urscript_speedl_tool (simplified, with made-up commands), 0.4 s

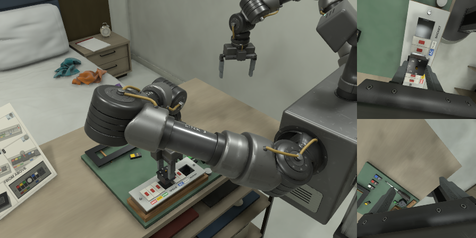R 231 596 1133, 0 100 0, 99 0 12, 110. L -39 729 728, 0 100 0, 66 0 -75, 43. Base. Camera 848, 0 59 81, 100 0 0

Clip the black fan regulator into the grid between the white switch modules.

right: speedl(in_tool([0.000, 0.000, 0.000, 0.00, 0.00, 0.00]), a=5)
right: rq_move(0)
left: speedl(in_tool([-0.003, 0.003, 0.013, 0.00, 0.00, 0.00]), a=5)
left: rq_move(178)
set_base([0.000, 0.000, 0.000])
